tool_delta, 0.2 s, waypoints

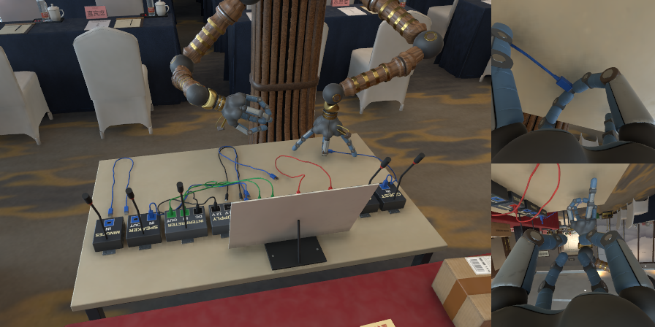R 77 741 1282, 90 42 7, 27 -70 65, 38, tips 0 -29 179, 29 0 179, 0 28 179, -29 0 179. L 346 944 1353, 0 100 0, -18 0 -98, 5, tips 0 12 160, 130 0 169, 0 -13 160, -130 0 170. Base. Camera 965, 0 60 80, 100 0 0

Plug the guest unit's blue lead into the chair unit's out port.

R500500500500500500501t500499500i500500500m500501500r499500500 L499501491500500486495t500486488i492500505m500522481r507500504 B500500500
